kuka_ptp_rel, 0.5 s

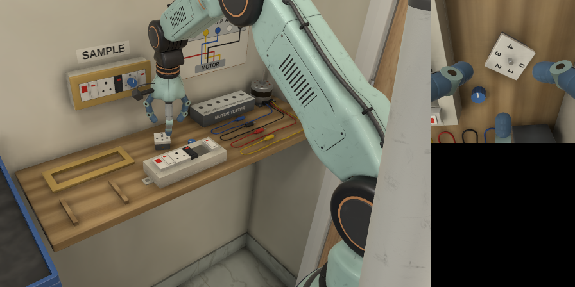R joints 18 41 76 2 51 25, 579 -190 932, 8 -4 -100, 73 -68 8, 64, tips 0 -40 146, 34 20 147, -34 20 147. Torso joints 278. Base. Camera -56 456 1470, 49 -67 -56, -79 -61 5

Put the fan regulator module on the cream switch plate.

PTP_REL {A1 -1.12, A2 7.20, A3 -9.81, A4 -0.35, A5 6.92, A6 1.14}
GRIP(64.3)
